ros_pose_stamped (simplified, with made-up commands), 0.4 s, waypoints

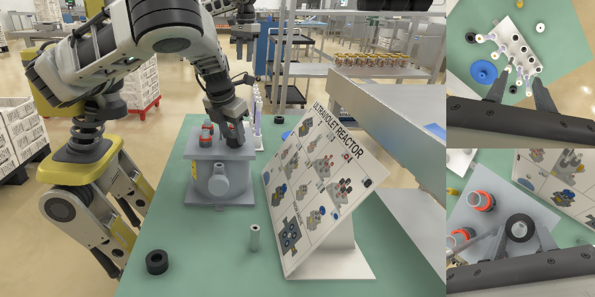R 380 -47 196, 24 25 -94, 72 -69 0, 47. L 420 380 331, 0 0 -100, -64 77 0, 44. Base. Camera 371 -763 523, -2 89 -45, 100 3 1
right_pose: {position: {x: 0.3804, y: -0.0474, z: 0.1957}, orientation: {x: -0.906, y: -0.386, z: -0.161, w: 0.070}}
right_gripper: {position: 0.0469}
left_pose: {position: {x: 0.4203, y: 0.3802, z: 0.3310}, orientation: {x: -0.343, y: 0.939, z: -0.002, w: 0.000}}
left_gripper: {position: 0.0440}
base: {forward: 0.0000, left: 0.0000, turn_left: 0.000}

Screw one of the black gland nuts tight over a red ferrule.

right_pose: {position: {x: 0.3804, y: -0.0472, z: 0.1957}, orientation: {x: -0.908, y: -0.381, z: -0.161, w: 0.069}}
right_gripper: {position: 0.0577}
left_pose: {position: {x: 0.4202, y: 0.3803, z: 0.3309}, orientation: {x: -0.343, y: 0.939, z: -0.002, w: 0.000}}
base: {forward: -0.0001, left: 0.0000, turn_left: 0.000}
